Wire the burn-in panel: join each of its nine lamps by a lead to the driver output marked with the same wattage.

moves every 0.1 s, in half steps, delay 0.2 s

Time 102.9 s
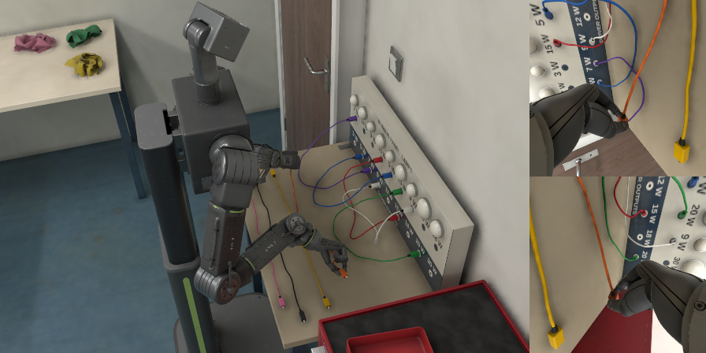C542 R541843525537564433583509555003t512528604i513550605m505537554r492535548l482535543e456804485 L506841644504565576401490513002t514470604i513450605m506462553r491464547l482465543e413800640

R533444622494460501500t502515495i503485494m500500499r500501499e545526567 L520444499507536509500
R533444620496460497500t502518494i503482493e559520555 L528452502507536509500
R531444620497460495500t502520492i503480491 L538458505505536509500
R531444618499458494500t503522491i505478490 L547464509505536509500
R531444618499458494500t503525489i504475488 L555470510505534509500
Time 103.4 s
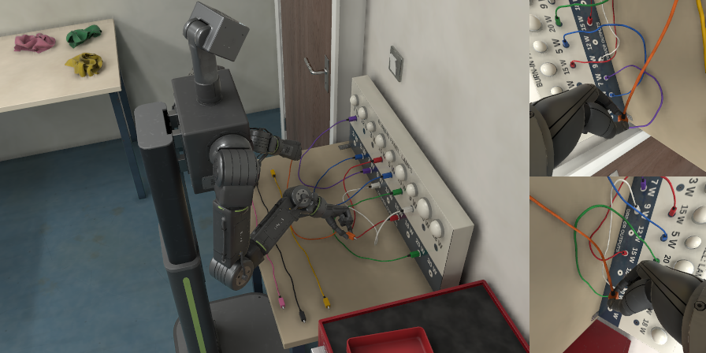C542 R548831551553562442565513575003t513529604i513550605m505538553r492536547l482535543e463810500 L510830644519562576409483537002t514470604i514450606m506462553r491464547l482465543e415796652

R533444618499460496500i504474487 L559474513505534509500
R533444618499460496500t504526488 L561476513505536509500
R533442618497462495500 L563476513505536509500
R531444618497462495500 L563476513505536509500
R534450616494462497500 L563476513505536509500
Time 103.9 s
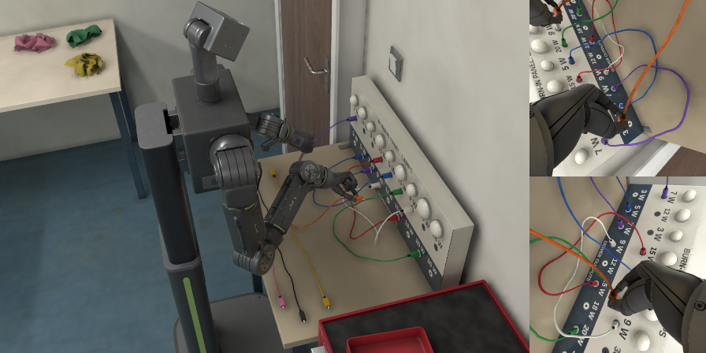C542 R555819578571558459541513590002t512529604i513550605m505538552r492536547l482535543e478812513 L523824646534561571423475558002t514470604i514450606m506462553r491464547l482465543e426792665

R535464610492462503500 L563476513506536511500
R535498592484466510500e583470554 L563476513507536509500
R535536568475470517500e588466537 L561476513505536509500
R531578539471474522500e574470517 L557480512505536509500t502475488m500500499
R526608516471476522500 L555482512505534509500
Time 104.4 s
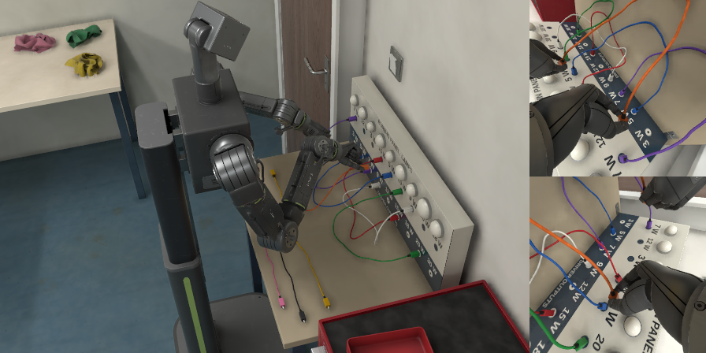C542 R563812602579557475516521596002t512529604i513550605m505538552r492536547l482535543e495808528 L537819649547561563443467575002t514470604i514450606m506462553r491464547l482465543e440786675

R521630497477472519500 L559488515505534509500
R516636484484468514500 L562494515505534509500
R521622465489466508500 L562502515505532509500
R528600447493470507500 L557508512503530507500
R536568445495478505500 L547510509503522505500
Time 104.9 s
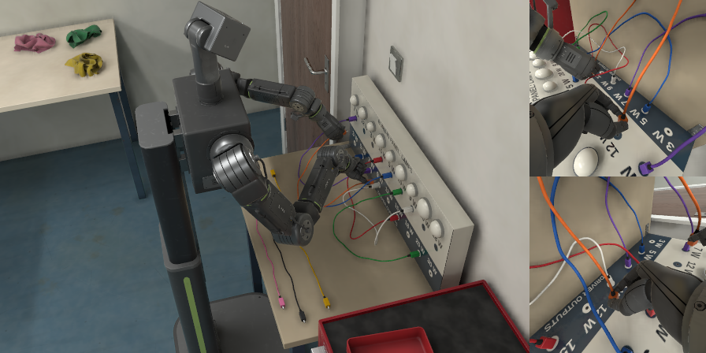C542 R568835606576561480492540591002t512529604i513550605m505538552r492536547l482535543e505804529 L551817653558563552466460585002t513470604i514450606m506462552r491464547l482465543e451779681

R537542455497484504500 L537506507502514502500
R526520473t503523490i504477489 L522502503
R512508488500496502500t502516494i503484494
Rt502513496i502487496
hold
